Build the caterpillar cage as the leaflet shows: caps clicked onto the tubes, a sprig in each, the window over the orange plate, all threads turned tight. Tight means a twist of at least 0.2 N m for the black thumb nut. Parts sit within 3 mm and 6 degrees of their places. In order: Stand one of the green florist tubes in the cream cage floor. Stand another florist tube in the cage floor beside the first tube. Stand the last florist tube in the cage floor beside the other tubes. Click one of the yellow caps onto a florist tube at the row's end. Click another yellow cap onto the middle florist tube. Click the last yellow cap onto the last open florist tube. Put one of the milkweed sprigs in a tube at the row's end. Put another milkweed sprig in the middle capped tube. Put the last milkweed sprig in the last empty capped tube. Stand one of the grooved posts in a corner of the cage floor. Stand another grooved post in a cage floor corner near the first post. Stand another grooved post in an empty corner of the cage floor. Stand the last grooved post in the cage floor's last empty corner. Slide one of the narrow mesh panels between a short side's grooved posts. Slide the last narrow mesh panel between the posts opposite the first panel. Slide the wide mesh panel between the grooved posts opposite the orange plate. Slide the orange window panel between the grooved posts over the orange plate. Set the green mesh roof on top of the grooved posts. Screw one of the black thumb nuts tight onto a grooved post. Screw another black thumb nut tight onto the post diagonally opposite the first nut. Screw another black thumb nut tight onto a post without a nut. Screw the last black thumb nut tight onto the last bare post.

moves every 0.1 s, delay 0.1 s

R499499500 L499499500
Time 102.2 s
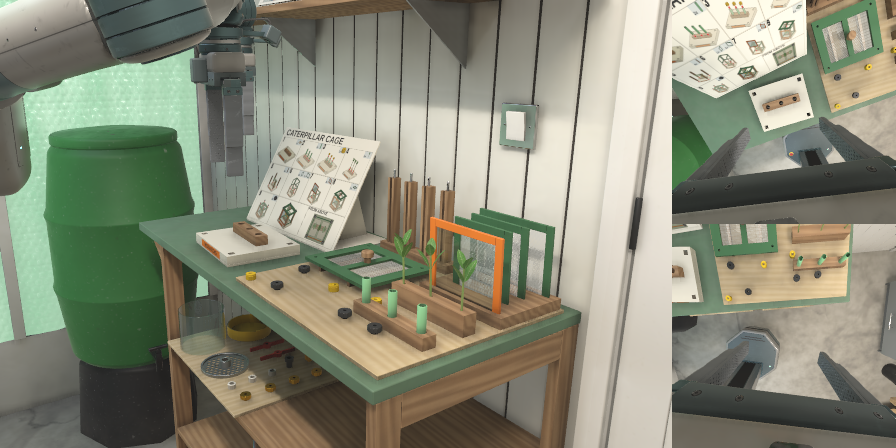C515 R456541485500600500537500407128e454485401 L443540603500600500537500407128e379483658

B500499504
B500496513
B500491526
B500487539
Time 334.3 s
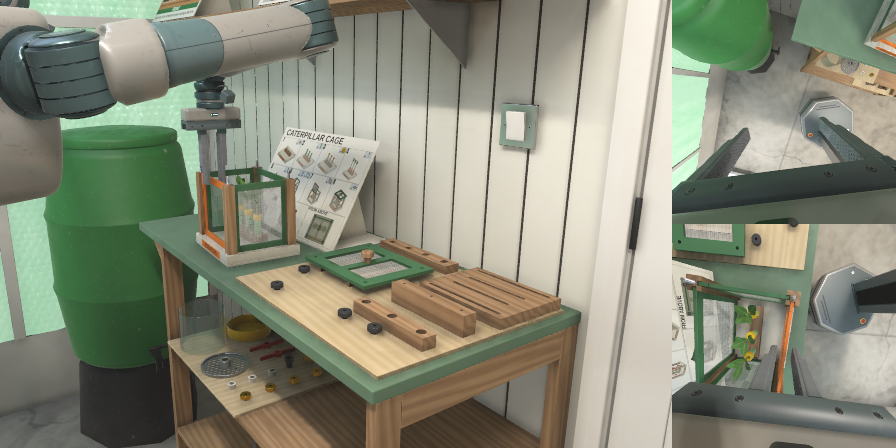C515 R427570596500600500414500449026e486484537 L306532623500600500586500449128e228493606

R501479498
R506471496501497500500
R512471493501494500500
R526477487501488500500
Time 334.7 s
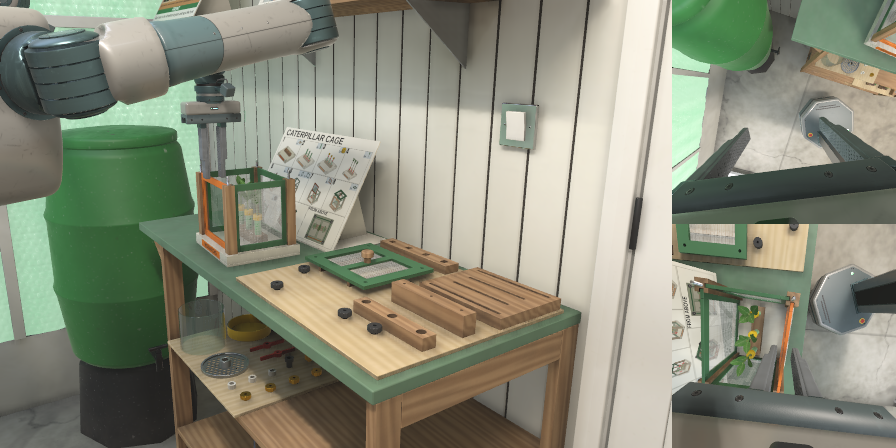C515 R428564596500600500415500448026e487481534 L306532623500600500586500449128e228493606

R539485482501482499524
R552495476501476499500
R561501472501471498500e532508452
R566506470501468498500e532511448
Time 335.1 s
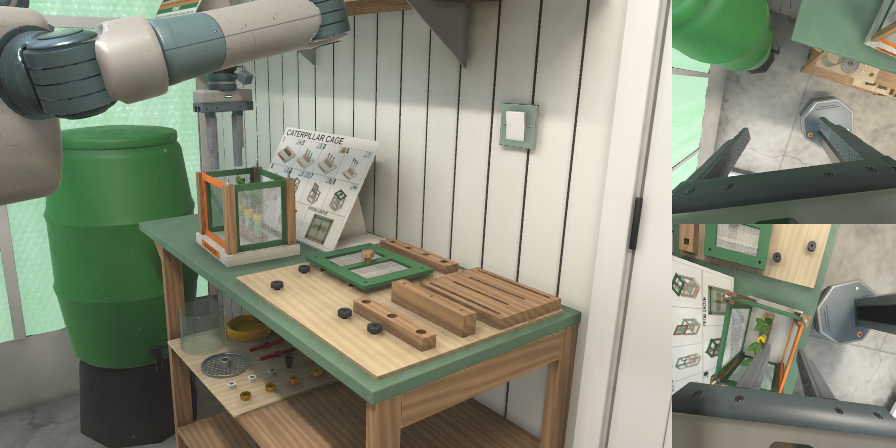C515 R440559591501600502427501432050e496481522 L306532623500600500586500449128e228493606

R567508469501467498500e530511445
R566512469500467498500
R566515469500467498500
R565521470499467499500
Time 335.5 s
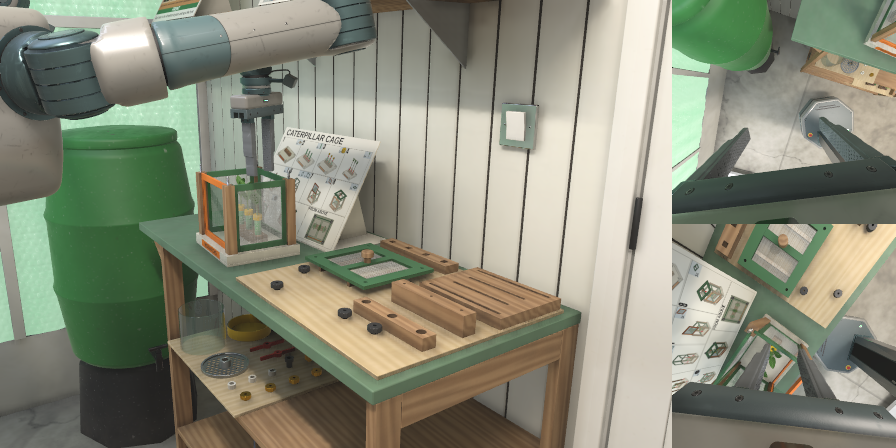C515 R462562581502600503456504410050e505485504 L306532623500600500586500449128e228493606

R565525472499467499500
R563530474499467499500
R561534475499467499500e510521466
R560536476499467499500e508518468
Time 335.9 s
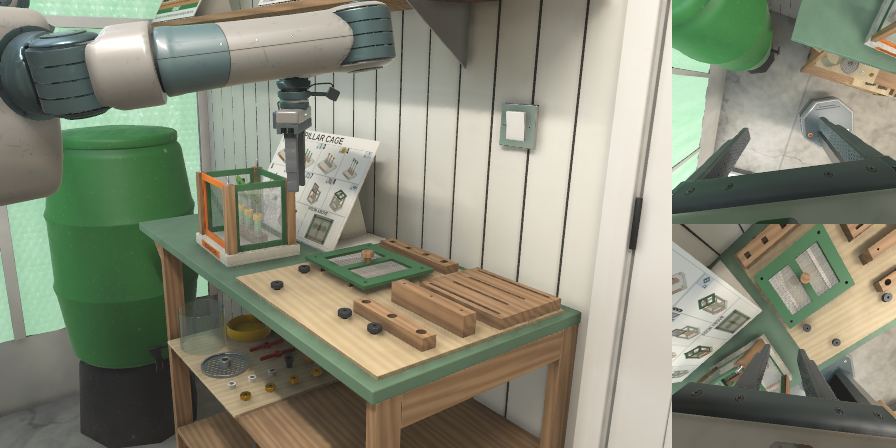C515 R483571573501600503492503400050e510493490 L306532623500600500586500449128e228493606

R560537476498467500500
R560536477498466500500
R558534477498467500500
R551531480499471500500
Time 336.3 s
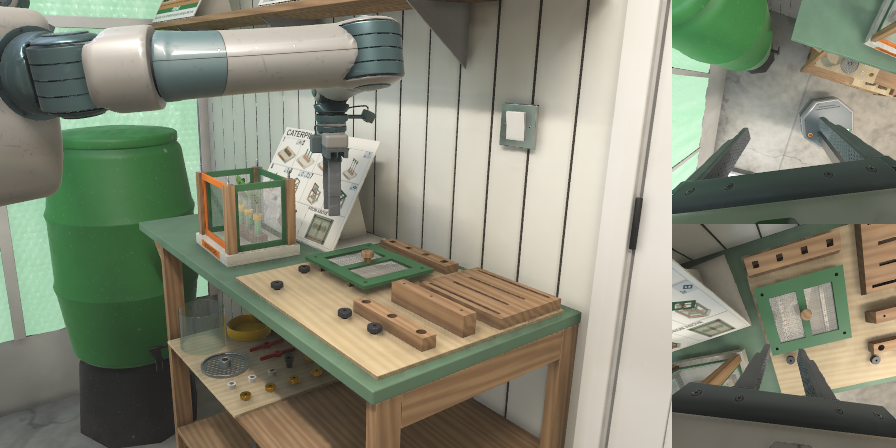C515 R502583566500600501529501404050e512499481 L306532623500600500586500449128e228493606

R542529483500476500500
R530526487500483499500
R519523492500489499500
R509516495500494499500
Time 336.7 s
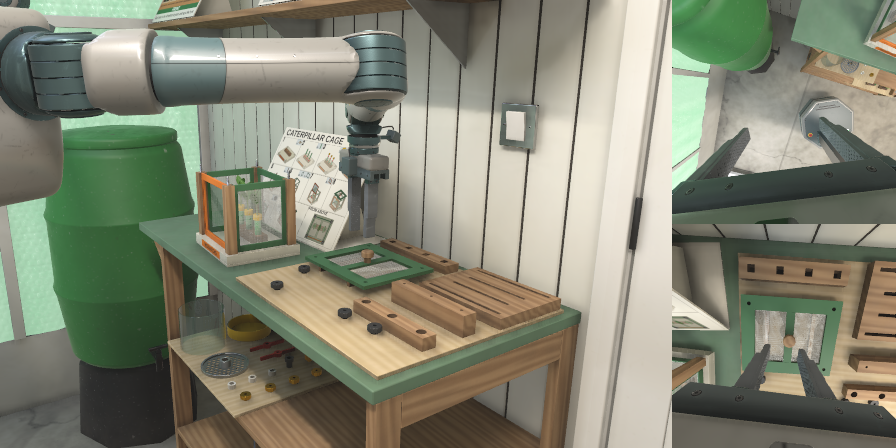C515 R515592561499600500552500415050e513504478 L306532623500600500586500449128e228493606

hold
hold
R500500499
hold
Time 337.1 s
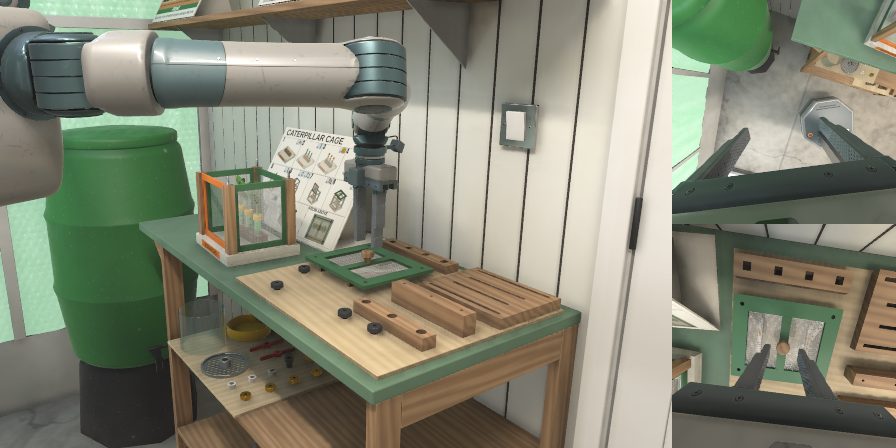C515 R517596560500600500556500417050e513505478 L306532623500600500586500449128e228493606

hold
hold
R499499500
R498499501
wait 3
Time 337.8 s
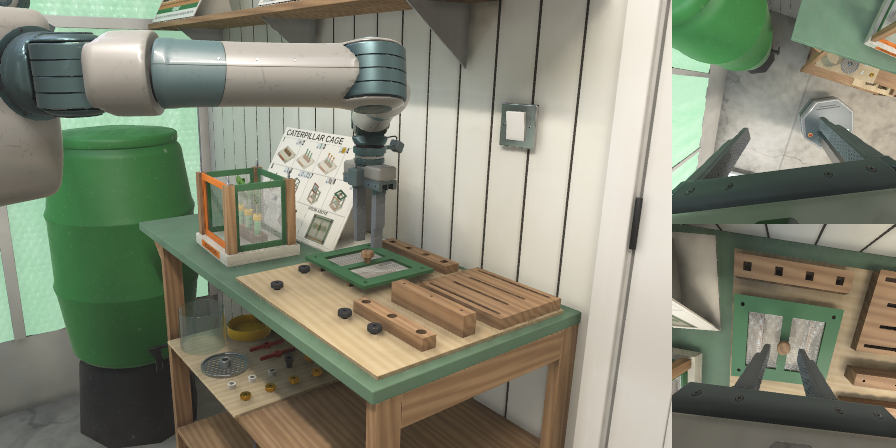C515 R517596560500600500555500417050e513505478 L306532623500600500586500449128e228493606

hold
R499509499
R500519499
R500527499e499509508
R500527499
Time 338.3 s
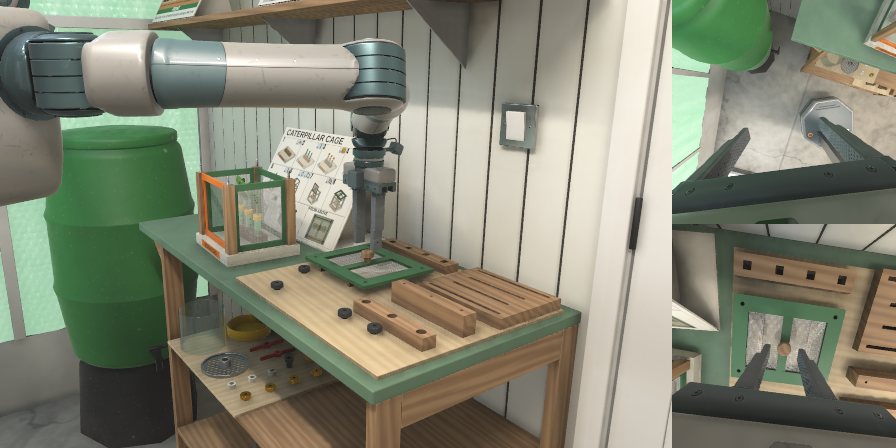C515 R517599560500600500555500417050e513507479 L306532623500600500586500449128e228493606

R500519499
R499510499
hold
R499500499500500500460
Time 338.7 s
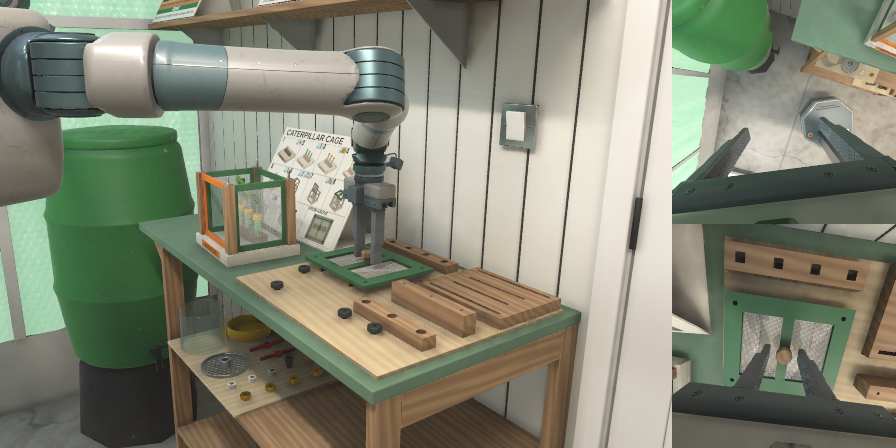C515 R517605561500600500555500417050e512508480 L306532623500600500586500449128e228493606

R500499499500500500460
R500499499500500500470
hold
hold
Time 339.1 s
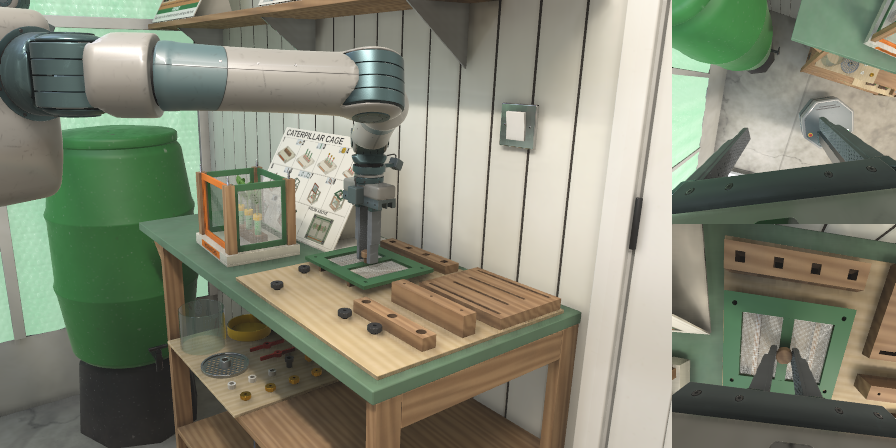C515 R517606560500600500555500417027e512508481 L306532623500600500586500449128e228493606

hold
R499489499
R498477499
R492460500502501501500
R486447501503502502500
R477439502503503503500
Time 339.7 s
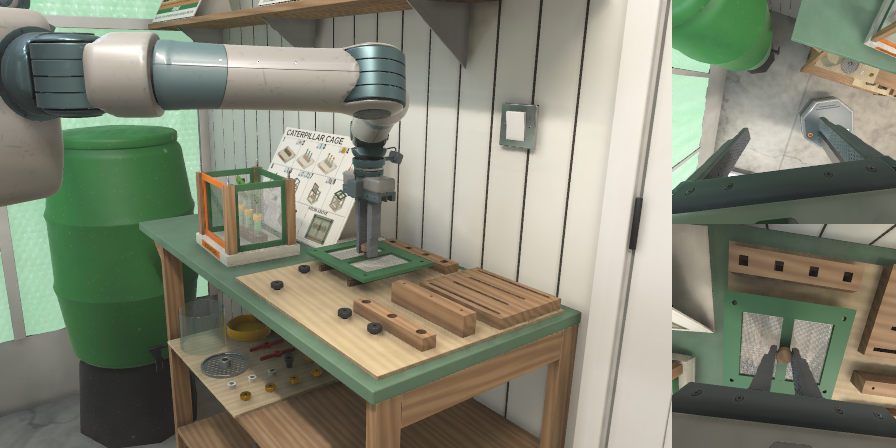C515 R516598561500600501555501416027e513504477 L306532623500600500586500449128e228493606

R470436504504503503500e500475491
R465436507503502503500
R462437510503501503500
R459440514502501503500
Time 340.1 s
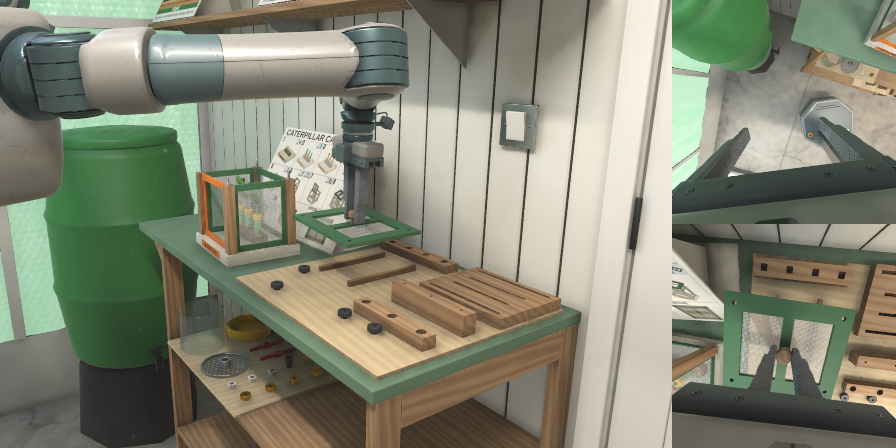C515 R507578562497600505552506415027e513496475 L306531623500600500586500449128e228493606

R457443519502500502500
R452451524
R449459529e492476539
R445470534e490479547
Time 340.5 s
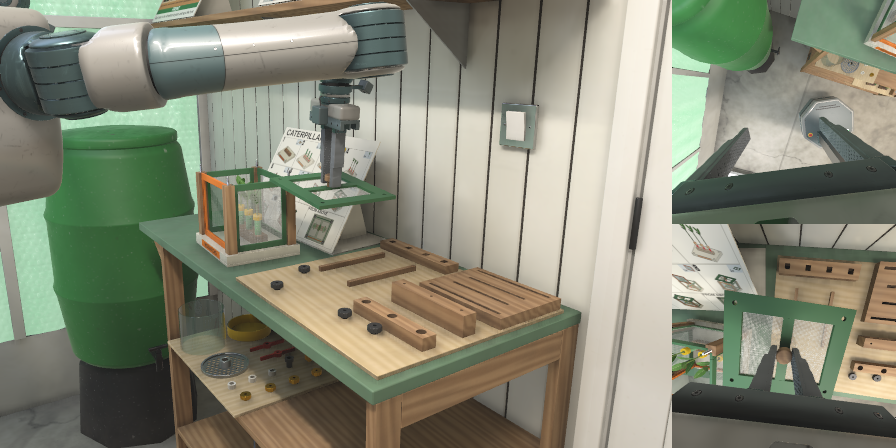C515 R493561569495600507552509415027e511490482 L306532623500600500586500449128e228493606

R443479539e487481553
R443488541499500500500e483486561
R443493543498501499500e479487564
R443496543498501499500e475489566
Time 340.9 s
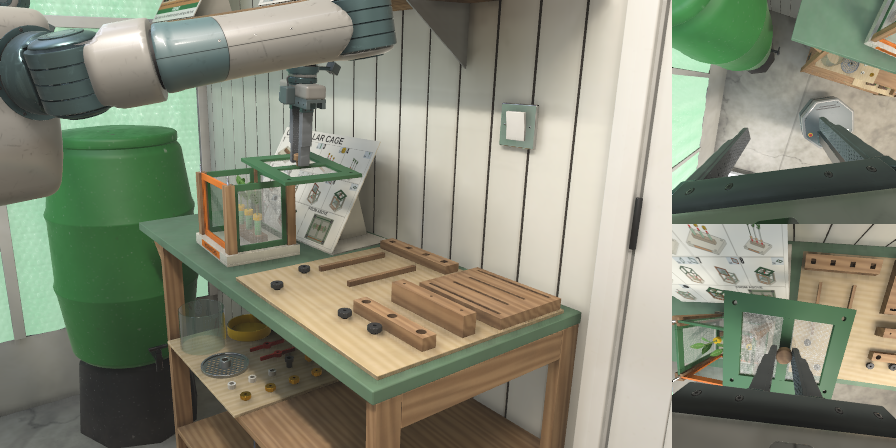C515 R475554581495600506552508415027e506484500 L306532623500600500586500449128e228493606

R443496543498501498500
R445497541498501498500
R448497539498501498500
R456500533498501498500
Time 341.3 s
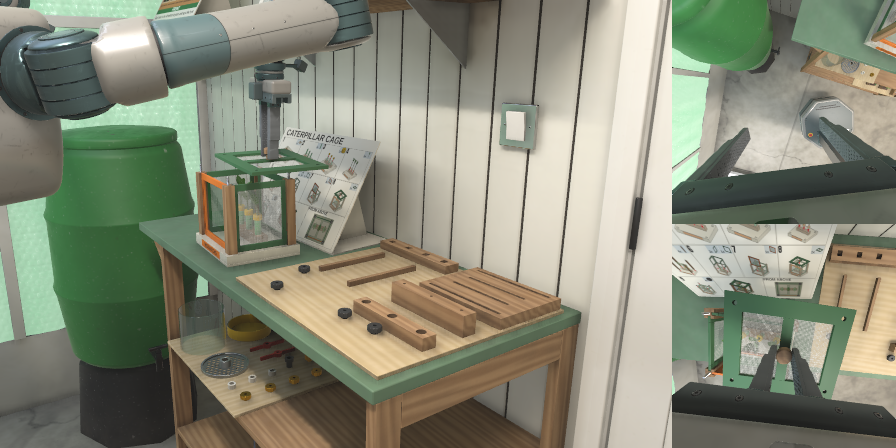C515 R456553595498600503551504414027e497481520 L306532623500600500586500449128e228493606

R464502527498500498500
R474508518
R482512512499500499500
R490511506
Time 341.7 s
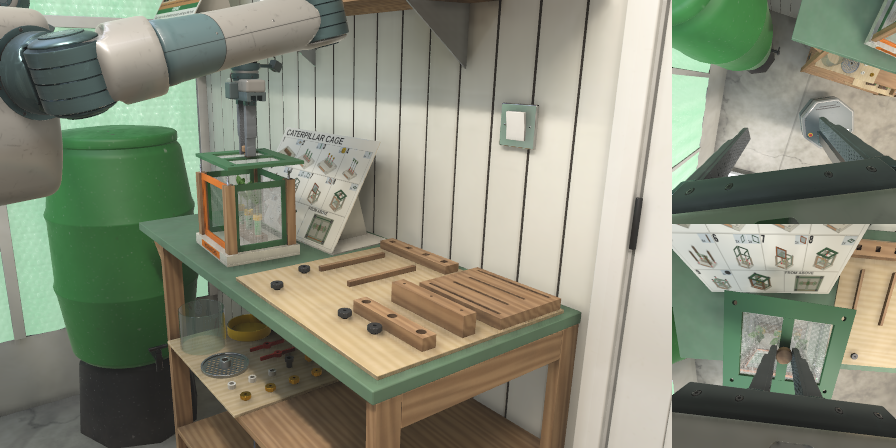C515 R445555604500600500551500414027e489481532 L306532623500600500586500449128e228493606

R496506502
hold
hold
hold
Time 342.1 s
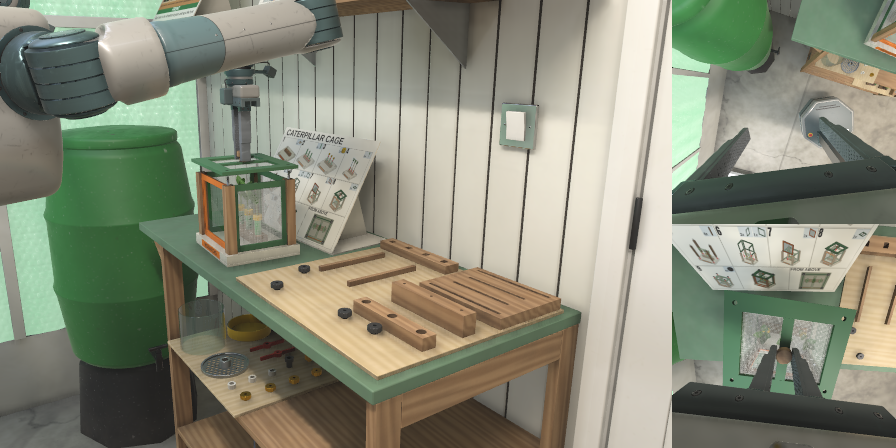C515 R443557606500600500550500414027e488482534 L306532623500600500586500449128e228493606

hold
hold
R501499498
hold
R501499497
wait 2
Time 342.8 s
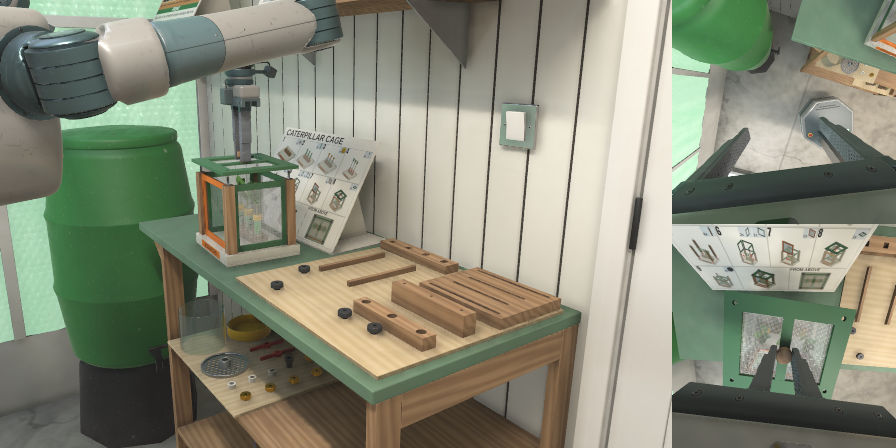C515 R443557606500600500550500414027e488482533 L306532623500600500586500449128e228493606

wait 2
R500500499
R500501499
R500503499e498501503
R500505499e499502502
R500506498e499503502
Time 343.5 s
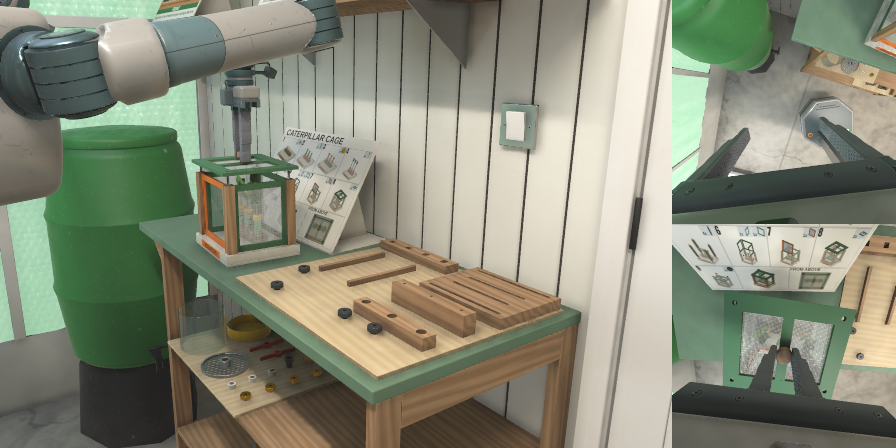C515 R443558606500600500550500414027e488482534 L306532623500600500586500449128e228493606

R500507498500499501500e499505503
R501507498
R501506498
R501506498500500500500
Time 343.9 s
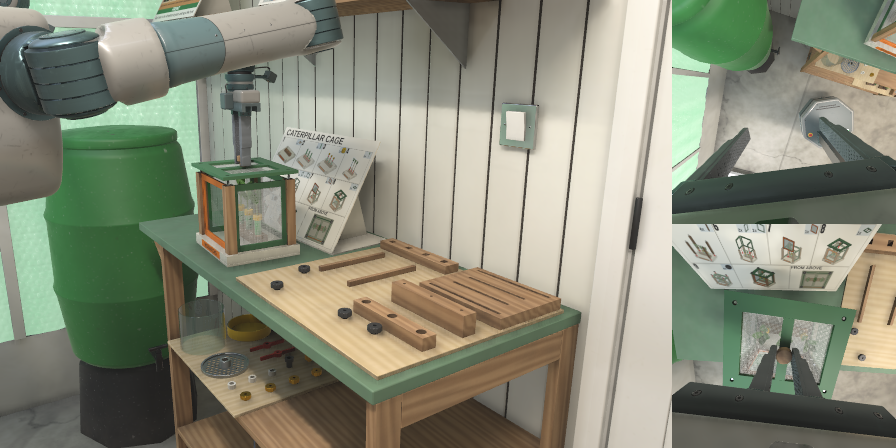C515 R443561606499600500551500414027e488483534 L306532623500600500586500449128e228493606

R500507498
R500507499
hold
hold
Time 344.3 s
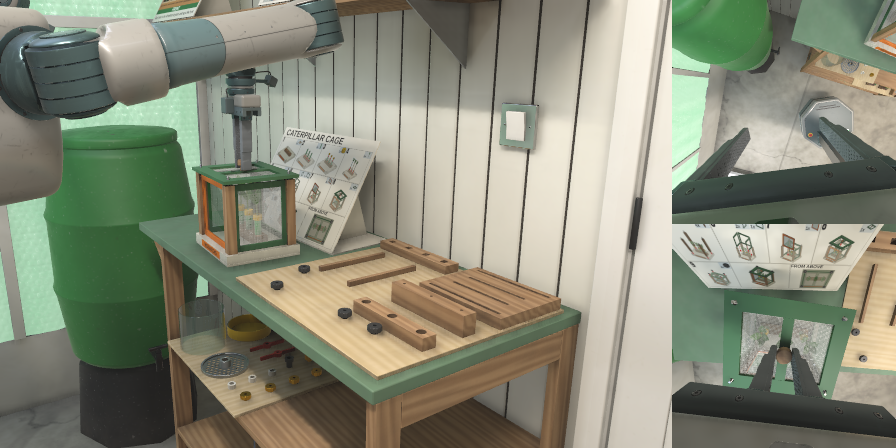C515 R443563606500600499551500414027e488485534 L306532623500600500586500449128e228493606

hold
R500499498
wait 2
R500499498500500500519
hold
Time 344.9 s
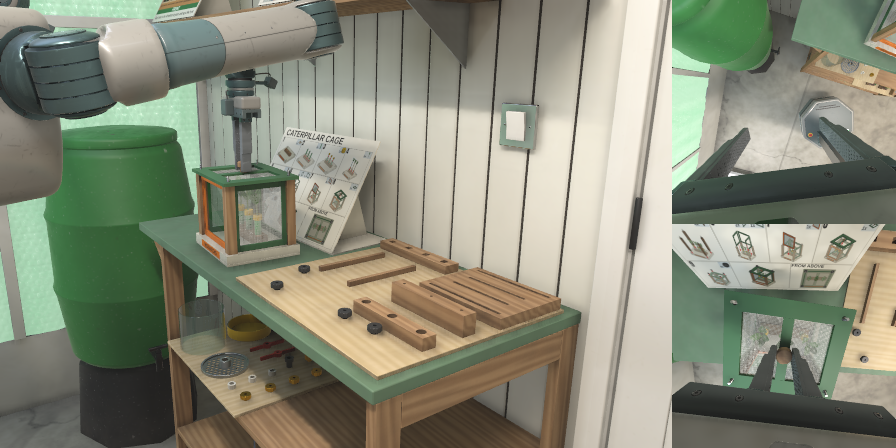C515 R443564606499600500551500414031e488485534 L306532623500600500586500449128e228493606

hold
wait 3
R501490499
R501480498
R503472495
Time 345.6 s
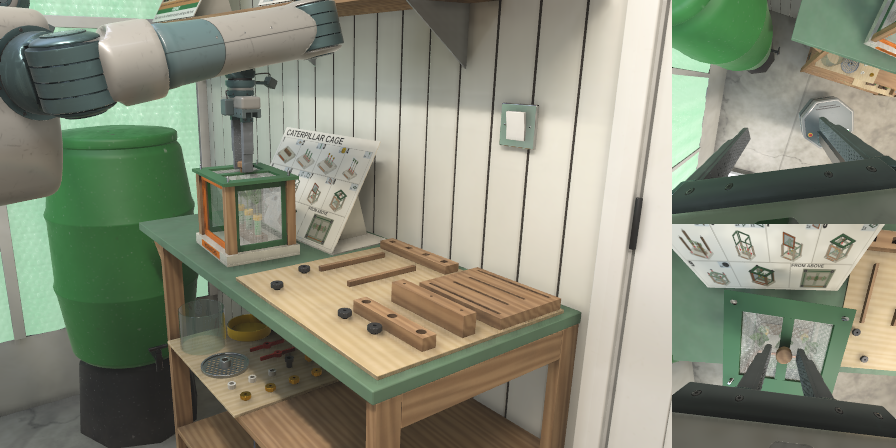C515 R443562606500600499551500414046e488484534 L306532623500600500586500449128e228493606

R506472490
R513478481
R520486471
R529496459500499500500e525498461
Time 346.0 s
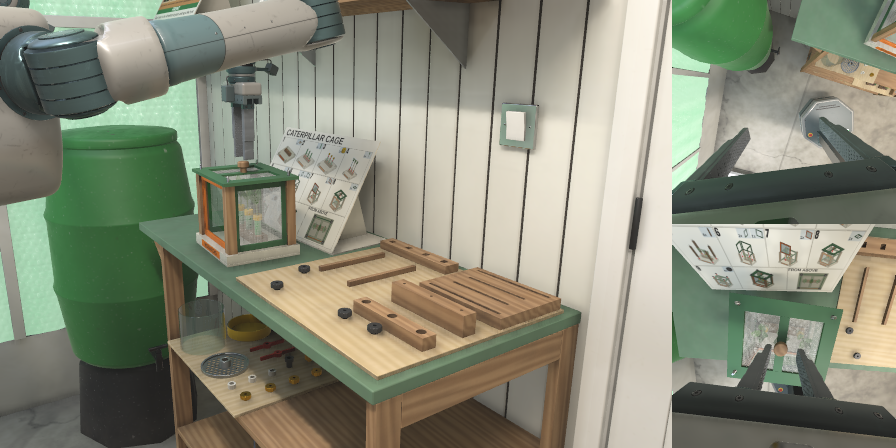C515 R445554603500600500551500414046e491480529 L306532623500600500586500449128e228493606

R535504451e529502453
R539509445500498500500
R540513443500498500500
R540519445500498500500
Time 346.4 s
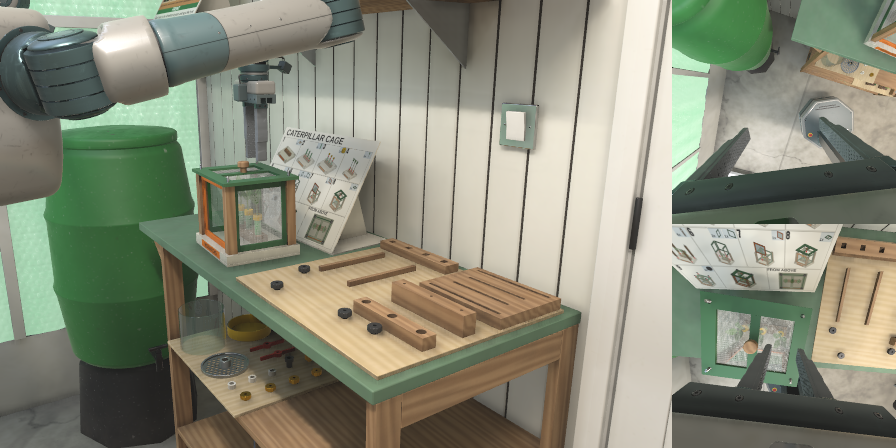C515 R456555588500600500552500415046e501481511 L306532623500600500586500449128e228493606

R538527449
R535538455499499500500e519523454
R531548462499499500500e515526462
R527556468e512529469
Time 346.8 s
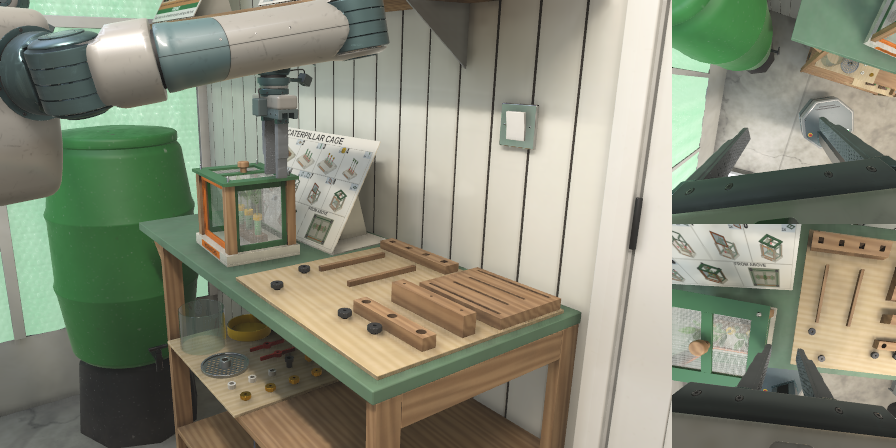C515 R469565572500600500554501416046e509488495 L306532623500600500586500449128e228493606

R525559472e509531475
R524560474500499500500e507530478
R523558475
R520553478
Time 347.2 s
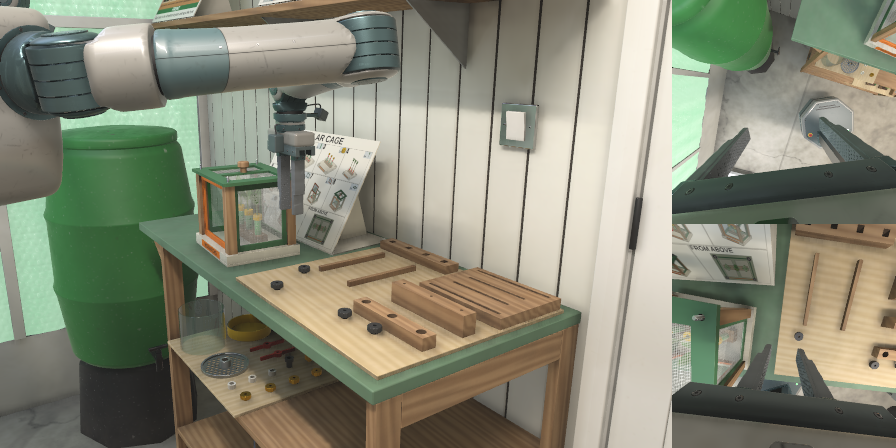C515 R477584563499600500555500416046e511498486 L306532623500600500586500449128e228493606

R516548481500499499500
R510539487
R506530492
R503518496
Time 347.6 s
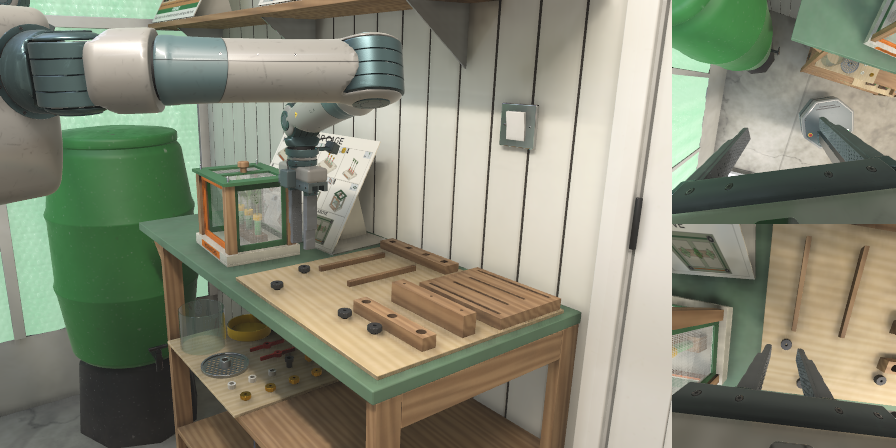C515 R482599558500600499555500417046e512505483 L306532623500600500586500449128e228493606

R501509498
R500502499501500500500
hold
hold
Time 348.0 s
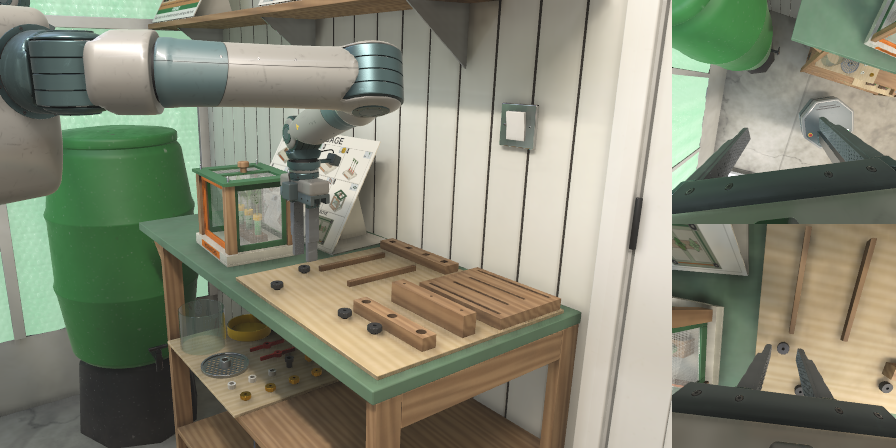C515 R482603557500600500555500417046e512506483 L306532623500600500586500449128e228493606

hold
hold
hold
R499499500
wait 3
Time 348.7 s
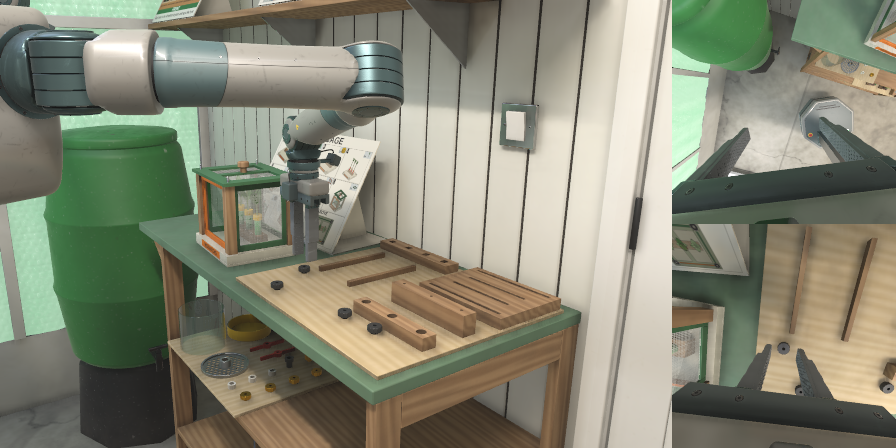C515 R482603557500600500555500417046e512506483 L306532623500600500586500449128e228493606

hold
R499508499
R499516499
R499523498
R500522499
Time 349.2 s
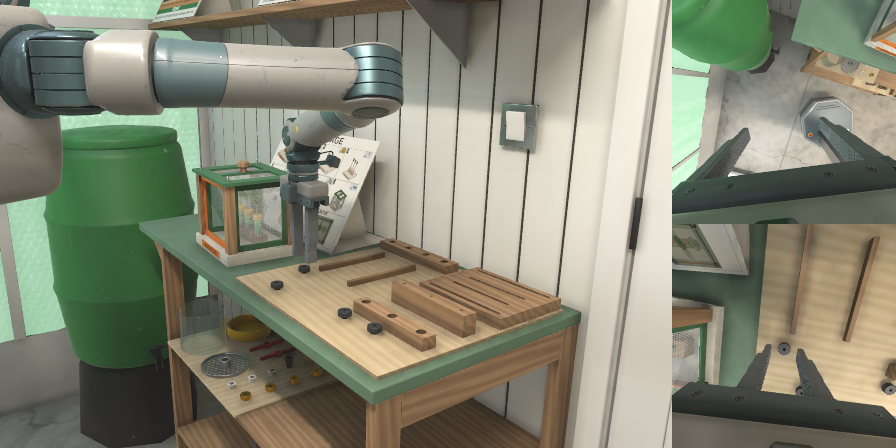C515 R482606557500600500556500417046e512508484 L306532623500600500586500449128e228493606

R500516498
R500508499
hold
R499500499500500500460
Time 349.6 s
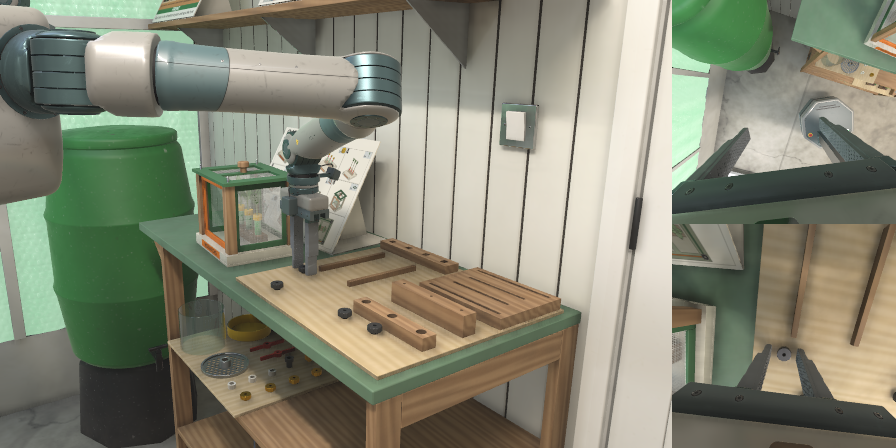C515 R482611557500600500555500417046e512510484 L306532623500600500586500449128e228493606

R499499499500500500460
R500499499500500500460
R500499499500500500490
R500499499500500500490
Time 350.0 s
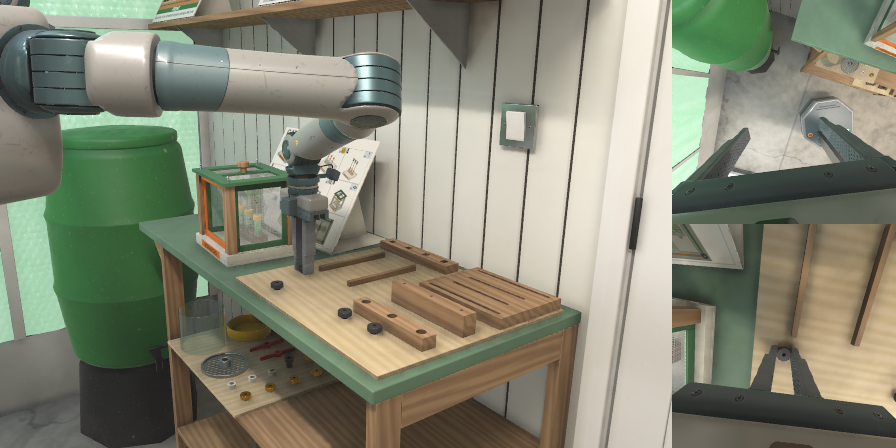C515 R482611557500600500556500417025e512510484 L306532623500600500586500449128e228493606

R500499499500500500490
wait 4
R500488501e500492503
R502477505
R506466517500499501500
R510461530500498502500
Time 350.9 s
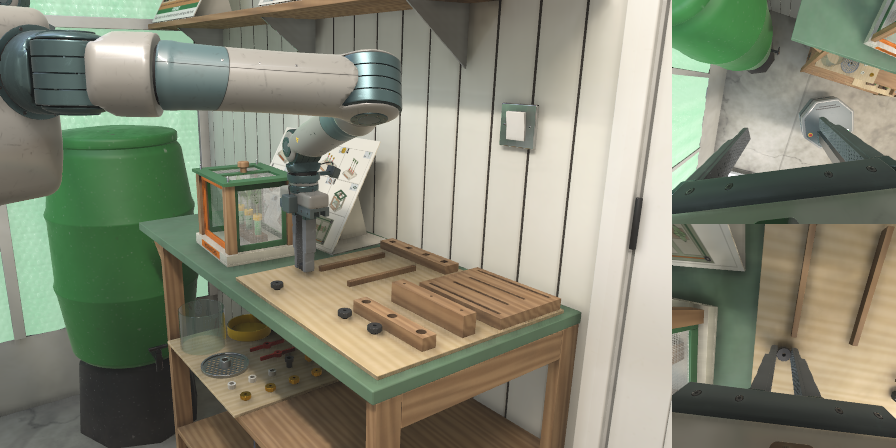C515 R483607558500600500556500417025e512507485 L306532623500600500586500449128e228493606

R513460545500496503500
R513461556500495503500
R511462562500494503500e487484550
R507462565501493502500
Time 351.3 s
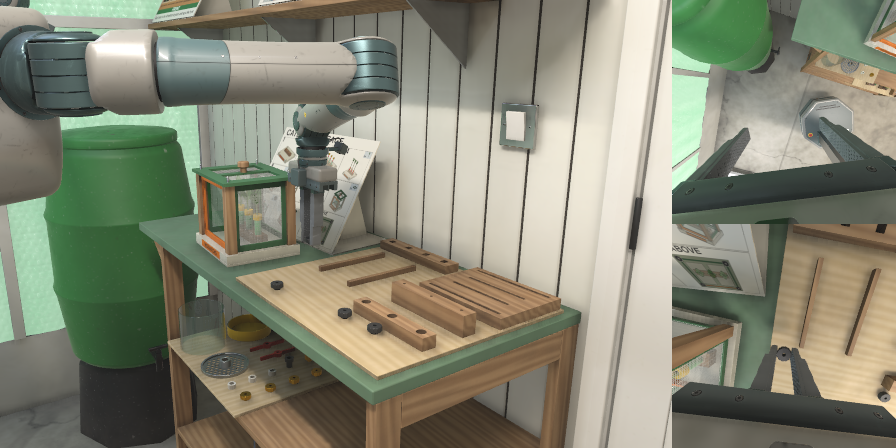C515 R487595573496600499559502419025e509502496 L306532623500600500586500449128e228493606

R501461564501492501500
R494459563502491500500
R486459562502491499500
R480459560502490499500
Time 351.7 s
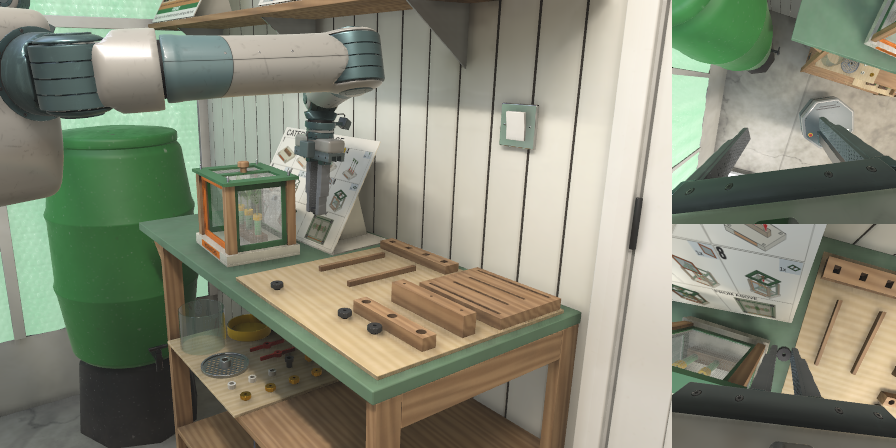C515 R487582594495600499566503425025e503497513 L306532623500600500586500449128e228493606

R473460558502489498500
R468461556502488498500
R463462554502488497500
R459465552501488497500
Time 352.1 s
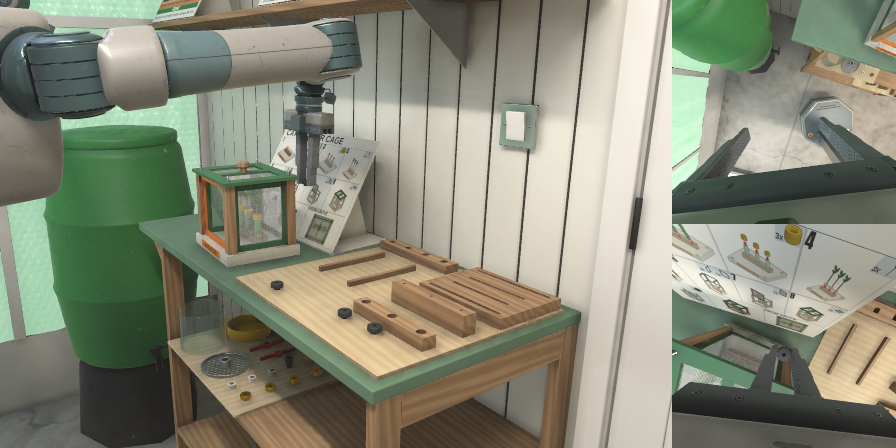C515 R478570613496600501575503434025e492492530 L306532623500600500586500449128e228493606

R454469549501487498500e454486552
R450473546501487498500e451486550
R450478540501487498500
R452484533500488498500
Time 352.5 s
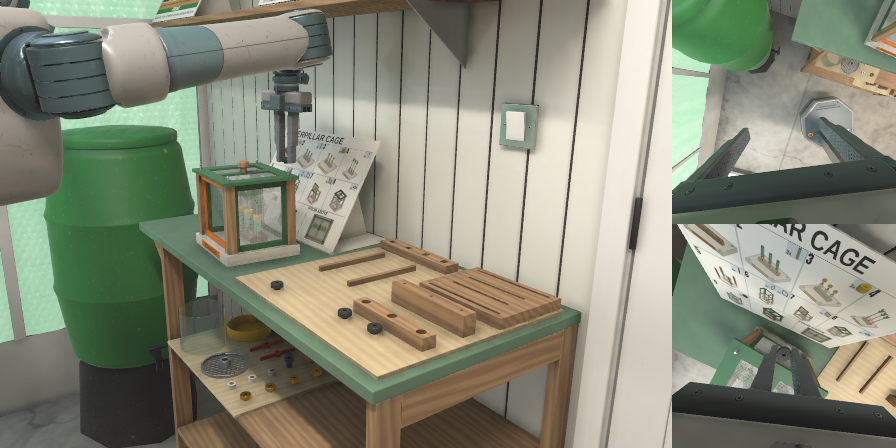C515 R463560629498600501583502445025e478488546 L306532623500600500586500449128e228493606

R459490524500490499500
R468495517500492499500
R480498510
hold
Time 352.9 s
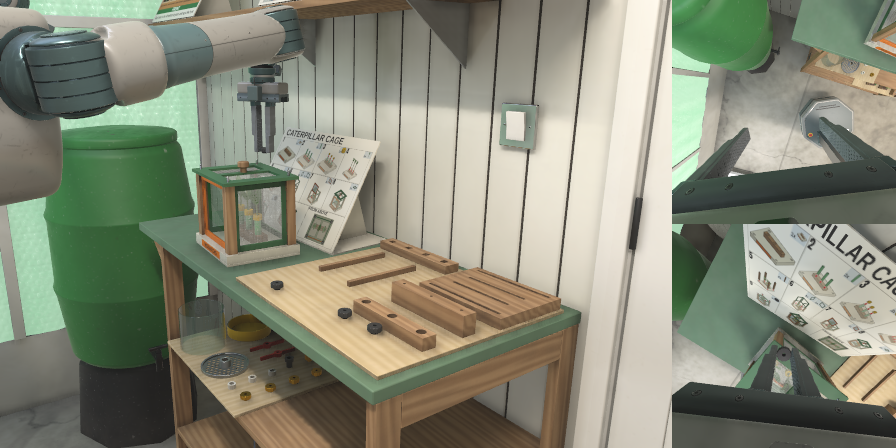C515 R450557638500600500589500455025e468487554 L306532623500600500586500449128e228493606

hold
hold
hold
hold
hold
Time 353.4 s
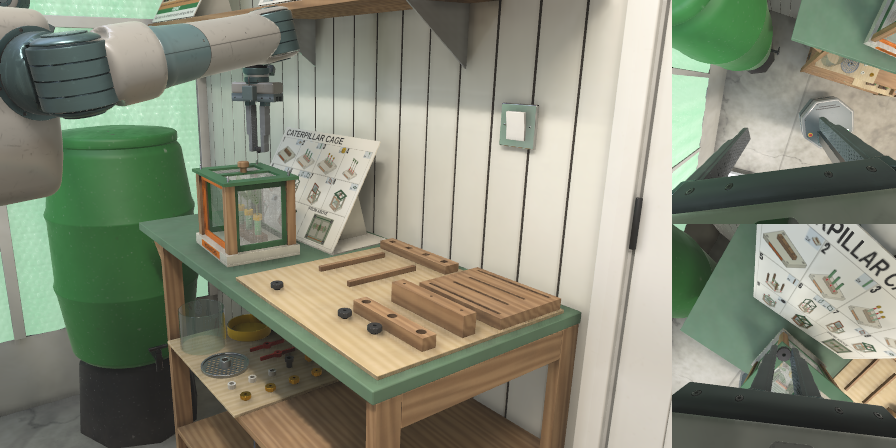C515 R449557639500600500590500455025e467487555 L306532623500600500586500449128e228493606

R500499497
hold
R501498497
hold
hold
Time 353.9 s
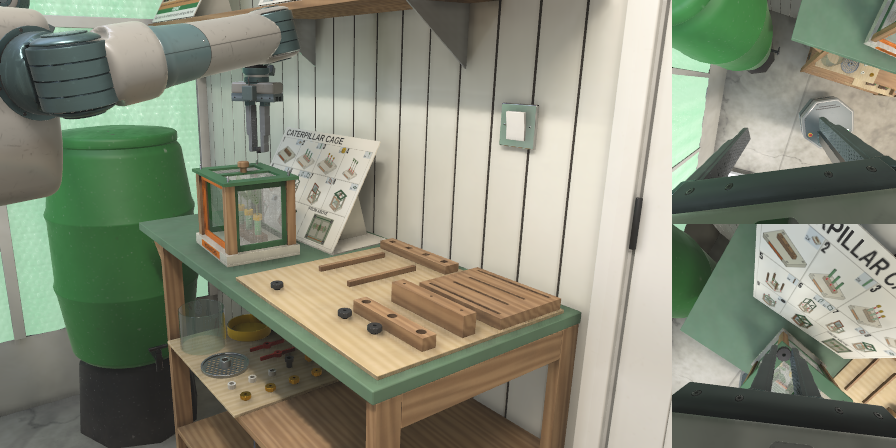C515 R449557639500600500590500455025e467487554 L306532623500600500586500449128e228493606

hold
R500499498
R499501497
R498502495
R498503493
R497503492
